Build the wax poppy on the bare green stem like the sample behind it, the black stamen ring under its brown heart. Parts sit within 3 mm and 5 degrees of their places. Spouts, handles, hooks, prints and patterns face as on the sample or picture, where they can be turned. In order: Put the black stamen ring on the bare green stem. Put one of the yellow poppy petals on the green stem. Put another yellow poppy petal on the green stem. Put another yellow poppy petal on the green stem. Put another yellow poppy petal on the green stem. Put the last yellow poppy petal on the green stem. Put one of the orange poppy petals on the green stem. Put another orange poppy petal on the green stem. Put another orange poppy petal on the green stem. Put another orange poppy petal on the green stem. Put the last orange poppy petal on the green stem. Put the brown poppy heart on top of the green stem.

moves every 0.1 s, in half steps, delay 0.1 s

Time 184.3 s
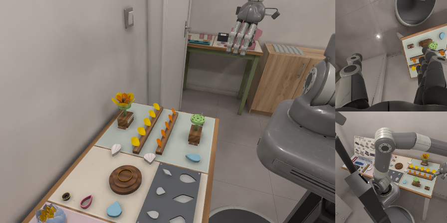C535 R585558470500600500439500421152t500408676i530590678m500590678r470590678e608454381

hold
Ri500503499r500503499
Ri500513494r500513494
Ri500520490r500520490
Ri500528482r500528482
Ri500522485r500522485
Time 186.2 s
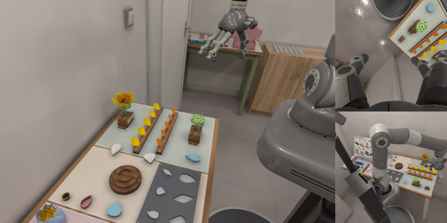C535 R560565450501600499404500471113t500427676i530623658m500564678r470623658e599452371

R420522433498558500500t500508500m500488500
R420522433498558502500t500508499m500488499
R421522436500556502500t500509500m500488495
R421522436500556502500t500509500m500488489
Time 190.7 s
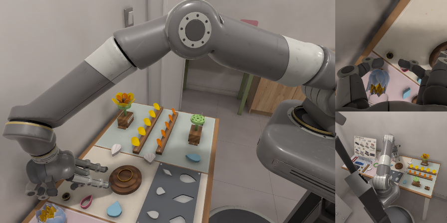C535 R424641339498600508593498538034t500470658i530623658m500528660r470623658e508523352

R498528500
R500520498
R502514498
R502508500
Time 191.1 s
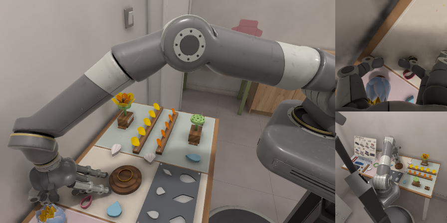C535 R423646339498600508593499538034t500470658i530623658m500527659r470623658e507526351

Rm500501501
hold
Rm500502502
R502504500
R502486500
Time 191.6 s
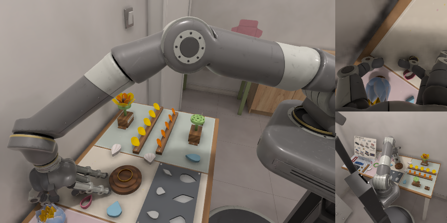C535 R423646339498600509593498538034t500470657i530623658m500527659r470623658e507527351

R504466502498496502500m500502502e507468516
R514456509496472502500m500501500
R529460518494446498500m500499499
R543476524494424496500m500499499
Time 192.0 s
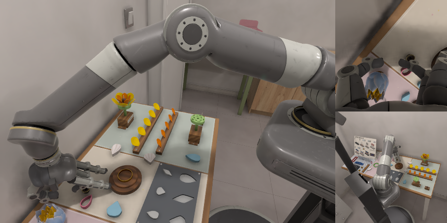C535 R425640340497600507589499546036t500470658i530623658m500529661r470623658e509520354

R549492527492412494500
R543498522494424494500e513482559
R529500518496444494500
R516500509498468496500
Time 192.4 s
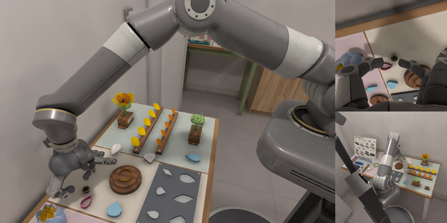C535 R434637345498600501547500588035t500470658i530623658m500528660r470623658e513511367

R508502504498488498500
R502500500
hold
hold
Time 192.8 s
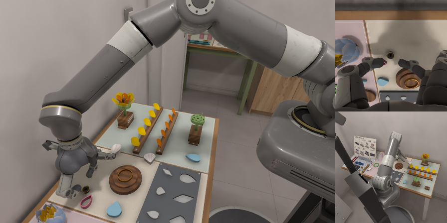C535 R437637346500600500533500595035t500470658i530623658m500528660r470623658e514511370

hold
R500518500
R502536500
R502538500
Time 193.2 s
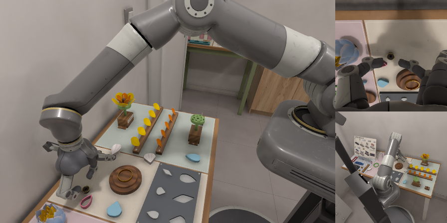C535 R437641346500600500533500594035t500470658i530623658m500528660r470623658e513514370

R500532500
R500522500
R500516500
hold
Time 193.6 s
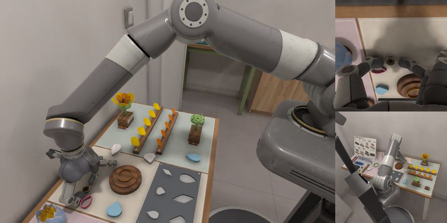C535 R437647346500600500533500594035t500470658i530623658m500528660r470623658e511517369

hold
R500500500
hold
Rt500504500m500496500
Rm500497500
Rt500502500i500500499m500497499r500500499
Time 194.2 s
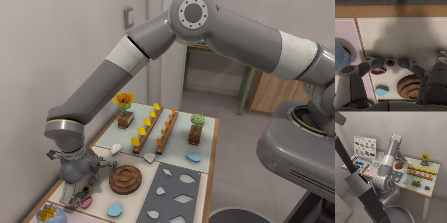C535 R437647346500600500533500594032t500471658i530623658m500527660r470623658e511517369

Rt500503499i500495504m500495498r500495504
Ri500492507m500495498r500492507
Ri500492507r500492507
R500502498500500500500t500503499i500492506m500497499r500492506
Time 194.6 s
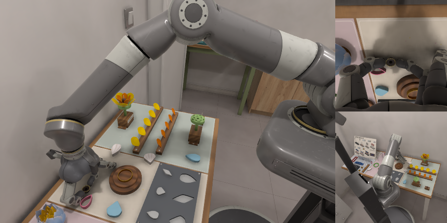C535 R437647346500600500533500594024t500474657i530617663m500522658r470617663e511517369

Ri500492506m500497500r500492506
Rt500503500r500493505
Ri500495504m500497500
Rt500503499m500496499
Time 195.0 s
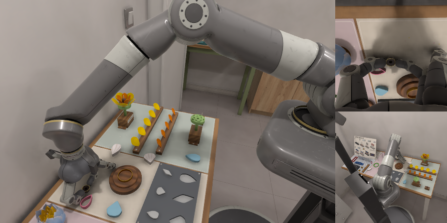C535 R436647347500600502533498594022t500476657i530613667m500520659r470613667e511517368

Rt500504499
Rm500495498r500495504
R502502498
R502490498
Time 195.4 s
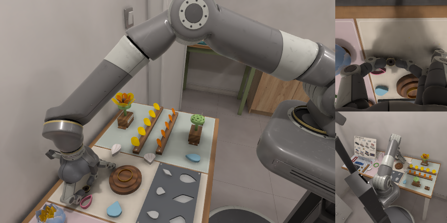C535 R437646347500600502533498594020t500477657i530612667m500520659r470612667e511517368

R500474498
R500454498i500497502
R500438500
R502424500
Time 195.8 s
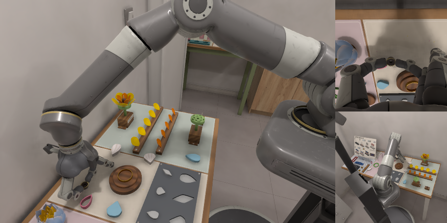C535 R436637346500600500533500594020t500477657i530608670m500520659r470606671e514510369

R502412502e524450509
R510408509500494500500e529446516
R525414517500488498500t500503499i500499501m500498500
R544432530500480498500t500501501i500517486m500502503r500519485
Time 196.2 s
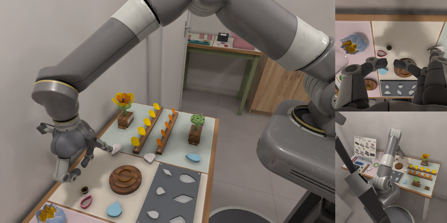C535 R439617348500600500529500596013t500479656i530608670m500515657r470606672e521497371

R537464524498484498500t500500501i500516487m500501502r500518486
R513492511498494498500i500515487m500503502r500517486
Rt500500501i500511490
hold
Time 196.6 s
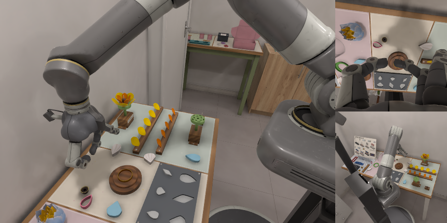C535 R444613352500600500522500598014t500480657i530618662m500517659r470621660e525492374

Ri500505496
Rt500498500i500505496m500502500r500505496
R496510496t500491500m500509500
R488524491500500502500i500502498r500503497
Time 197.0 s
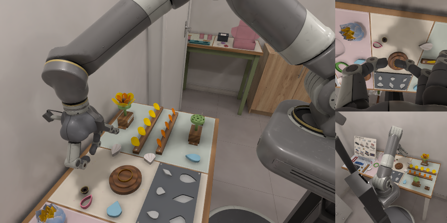C535 R444613351500600500522500598017t500479658i530623658m500519660r470623658e525492374

R481538487
R477550485502500502500
R475556485502500504500
R477556485i500503497
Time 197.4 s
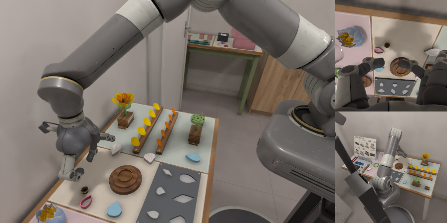C535 R439623348499600500522500598032t500471657i530622659m500527660r470625656e520499372

R483554489
R488554491500502504500
R492544496
R498530498
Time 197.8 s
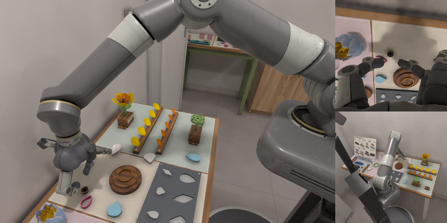C535 R436635346498600500522500597033t500471658i530622659m500527660r470625656e515508369

R500518500
R502512500
hold
hold
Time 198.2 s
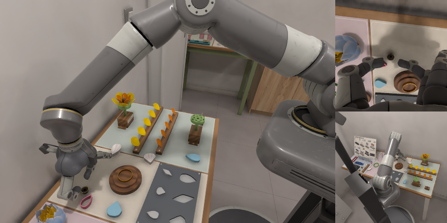C535 R435639346497600500523500597033t500471658i530622659m500527660r470625656e514511369

hold
R500516502e496514506
R500532502e492524506
R500532502e492522504
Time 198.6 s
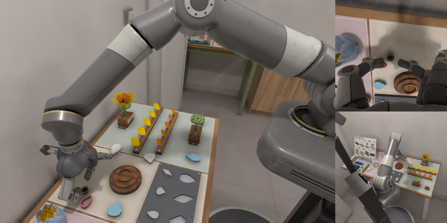C535 R436641346497600500522500597033t500471658i530622659m500527660r470625656e513512369

R500524500
R502518500
R502514500
R500508500
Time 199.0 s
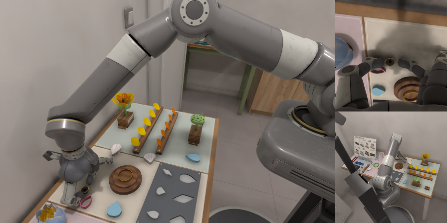C535 R436647346497600500523500597033t500471658i530622659m500527660r470625656e512516370

hold
R500500500
hold
Rt500505500i500502498m500496500
hold
Rt500505500
